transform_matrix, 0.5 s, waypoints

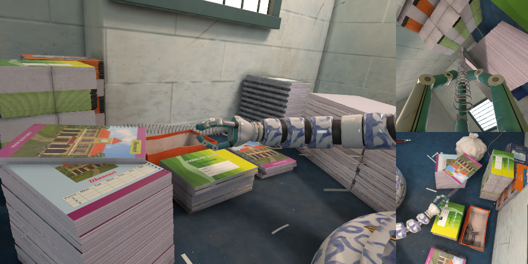R 670 34 244, 46 89 0, -86 45 -25, 20, tips 0 -18 146, 16 10 146, -15 8 145. Camera 140 490 480, 73 -61 -33, -61 -78 9
matrix: 0.218 -0.859 0.464 0.670 -0.115 0.449 0.886 0.034 -0.969 -0.246 -0.001 0.244; gripper: 0.020; thumb: 0.000 -0.018 0.146; index: 0.016 0.010 0.146; middle: -0.015 0.008 0.145

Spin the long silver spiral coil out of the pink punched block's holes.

matrix: 0.877 -0.119 0.466 0.671 -0.462 0.060 0.885 0.031 -0.133 -0.991 -0.002 0.244; gripper: 0.005; thumb: 0.000 -0.008 0.142; index: 0.004 0.002 0.139; middle: -0.004 0.002 0.139
